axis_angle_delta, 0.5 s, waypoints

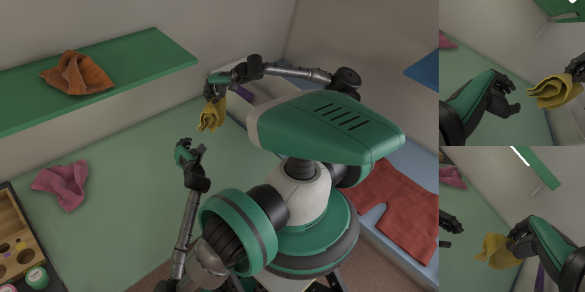R 522 -127 271, 12 5 -99, 93 33 13, 4, tips 16 41 123, 21 61 126, 4 58 125, -12 54 122, -28 55 109. L 467 -8 159, 39 -85 -34, -91 -42 2, 32, tips 15 -23 124, 21 -70 126, 4 -70 126, -13 -71 122, -28 -73 109. Base. Camera -160 515 1015, 48 -50 -72, -65 -76 9

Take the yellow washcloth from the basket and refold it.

right position: 0.0 0.0 0.0; gripper: 0.0; thumb: 0.1 1.7 -0.7; index: 0.0 -1.2 -0.4; middle: 0.1 -0.6 -0.3; ring: 0.0 0.0 0.0; little: 0.0 0.0 0.0
left position: -0.2 -1.8 0.5; rotation: -0.70 -0.26 -0.67 6.7; gripper: 2.8; thumb: 0.0 -0.3 0.0; index: 0.0 0.3 0.0; middle: 0.0 0.2 0.0; ring: 0.0 0.2 0.0; little: 0.1 0.1 0.0
base: 0.0 0.0 0.0
